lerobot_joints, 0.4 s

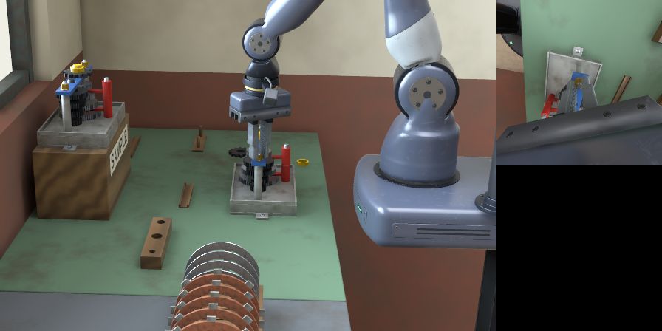R joints 7 22 117 0 40 -126, 364 -38 129, 1 0 -100, 87 49 0, 12. Torso joints 575. Camera 368 1437 669, 1 -93 -36, -100 -2 2
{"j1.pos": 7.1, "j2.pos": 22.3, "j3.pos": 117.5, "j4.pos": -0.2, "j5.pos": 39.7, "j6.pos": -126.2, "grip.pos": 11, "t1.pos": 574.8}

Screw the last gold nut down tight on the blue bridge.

{"j1.pos": 7.0, "j2.pos": 22.3, "j3.pos": 117.5, "j4.pos": -0.3, "j5.pos": 39.5, "j6.pos": -76.7, "grip.pos": 7, "t1.pos": 574.8}
